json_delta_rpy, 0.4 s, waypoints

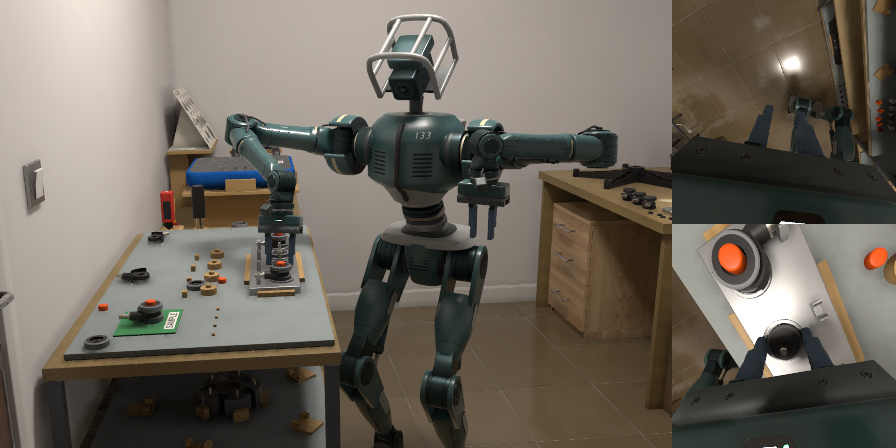R 435 -211 55, 23 8 -97, 35 -94 0, 48. L 360 310 172, -1 -1 -100, 0 -100 1, 31. Base. Camera 1883 786 585, -84 -48 -24, -49 87 -2

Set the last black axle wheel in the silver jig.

{"right": {"position": {"x": 0.4, "y": 0.1, "z": -0.7}, "rotation": {"roll": 0.4, "pitch": -0.4, "yaw": 0.0}, "grip": 0.35}, "left": {"position": {"x": 0.1, "y": 0.3, "z": -0.5}}, "base": {"forward": 0.1, "left": 0.1, "turn_left": 0.0}}
